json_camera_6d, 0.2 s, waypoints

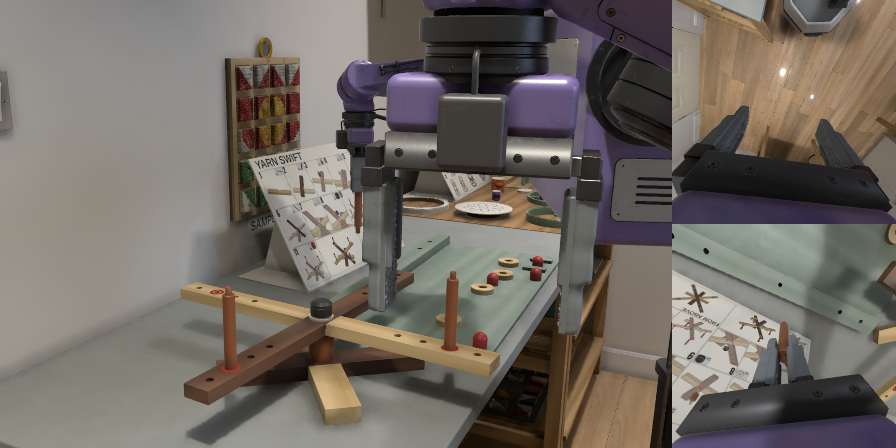R 46 -81 1481, -1 97 24, 10 24 -97, 14. L 78 40 403, -1 97 24, 95 8 -31, 94. Base. Camera 490, 0 -97 -24
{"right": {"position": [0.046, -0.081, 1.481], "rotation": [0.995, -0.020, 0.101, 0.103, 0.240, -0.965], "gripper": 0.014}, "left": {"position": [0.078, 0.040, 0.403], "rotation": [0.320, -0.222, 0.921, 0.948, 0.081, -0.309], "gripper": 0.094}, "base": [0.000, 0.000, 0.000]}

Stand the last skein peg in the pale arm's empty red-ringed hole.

{"right": {"position": [-0.003, -0.070, 1.418], "rotation": [0.959, -0.063, 0.276, 0.283, 0.232, -0.931], "gripper": 0.000}, "left": {"position": [0.078, 0.040, 0.403], "rotation": [0.320, -0.223, 0.921, 0.948, 0.081, -0.309], "gripper": 0.094}, "base": [0.000, 0.000, 0.000]}
